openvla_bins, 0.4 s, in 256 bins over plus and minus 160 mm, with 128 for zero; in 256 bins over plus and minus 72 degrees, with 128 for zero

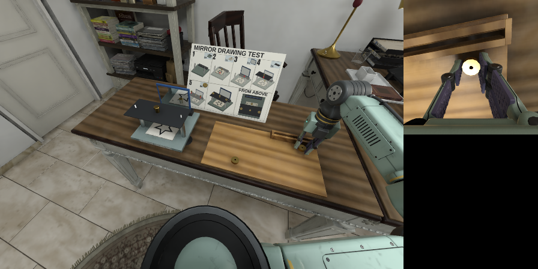R 405 47 602, 0 66 75, 88 35 -31, 27. Base. Camera 518, 0 -66 -75

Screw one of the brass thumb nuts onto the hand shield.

87 105 110 128 117 116 3 128 128 128
